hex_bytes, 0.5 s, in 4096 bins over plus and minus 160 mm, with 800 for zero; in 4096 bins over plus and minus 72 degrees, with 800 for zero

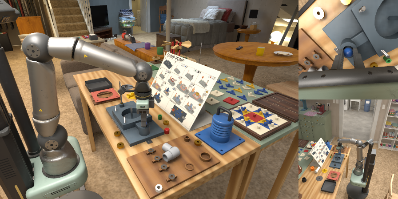R -29 463 670, 0 100 0, 3 0 100, 22. Base. Camera 542, -1 47 88, 100 1 0

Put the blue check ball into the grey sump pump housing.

7FB7FE84D800800800B03800800800
